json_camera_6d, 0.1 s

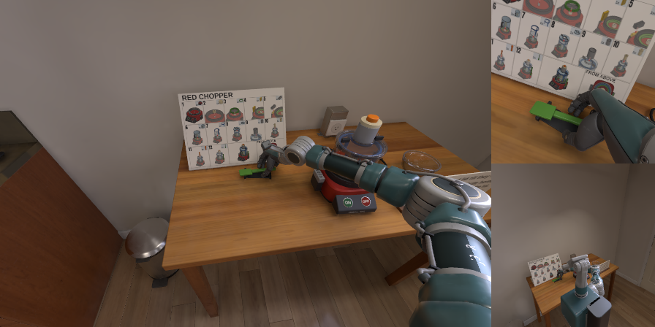R 67 27 765, -38 71 59, -10 -67 74, 34, tips 15 22 124, 24 72 125, 6 71 125, -10 40 66, -21 39 60. Base. Camera 555, 0 -74 -67
{"arm": {"position": [0.067, 0.027, 0.765], "rotation": [-0.920, -0.223, -0.323, -0.096, -0.670, 0.736], "gripper": 0.034, "thumb": [0.015, 0.022, 0.124], "index": [0.024, 0.072, 0.125], "middle": [0.006, 0.071, 0.125], "ring": [-0.010, 0.040, 0.066], "little": [-0.021, 0.039, 0.060]}, "base": [0.000, 0.000, 0.000]}

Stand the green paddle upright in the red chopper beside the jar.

{"arm": {"position": [0.068, 0.024, 0.769], "rotation": [-0.913, -0.192, -0.359, -0.148, -0.665, 0.732], "gripper": 0.034, "thumb": [0.015, 0.022, 0.124], "index": [0.024, 0.072, 0.126], "middle": [0.006, 0.071, 0.125], "ring": [-0.010, 0.040, 0.066], "little": [-0.021, 0.039, 0.060]}, "base": [0.000, 0.000, 0.000]}
